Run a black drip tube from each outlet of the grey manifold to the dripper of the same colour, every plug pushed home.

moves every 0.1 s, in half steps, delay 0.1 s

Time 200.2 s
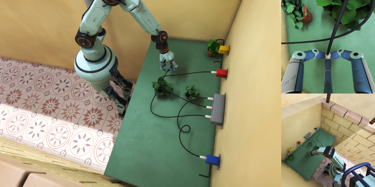C560 R517733420527592471433539563012t500485633i513507633m489507632e449605446

R501438504516524491500
R501440504516524491500
R501444504518524490500
R499444503518524490500
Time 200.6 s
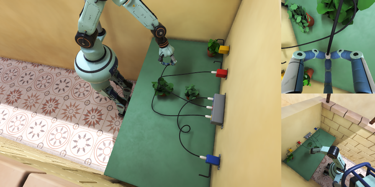C560 R517719421528593477448535578012t500485633i513507633m489507632e440597447

R501446502516524491500
R502446503516524491500
R503450505516526491500
R505450504518526490500
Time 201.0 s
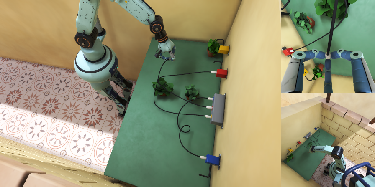C560 R518708422531593483466528590012t500485633i513507633m489507632e432592447

R506454505518524490500
R509456506516524491500
R512458506516524491500
R515460507516524491500i495495496m505496496
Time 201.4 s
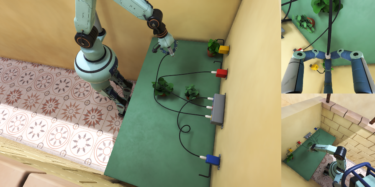C560 R520696424536593489488516598012t500485633i513507633m489507632e425589447

R516464509516524491500
R518466509516524491500
R522470511518524490500
R526474513516524489500
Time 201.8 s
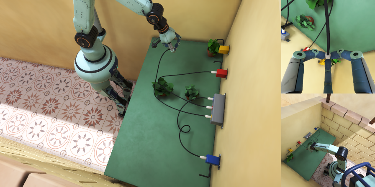C560 R523688426540591494507504600012t500485633i513507632m489506632e423588448

R529476514515524490500
R533480516516524491500
R537486518518524490500
R541490520516524489500
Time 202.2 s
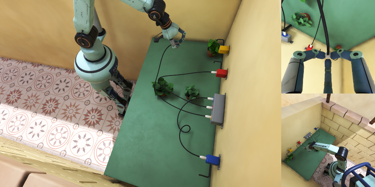C560 R529684429545589496522493597012t500485633i513507632m489506632e424588448

R545492520516526489500
R548496520516524491500
R551504521516524491500
R554508521516524489500
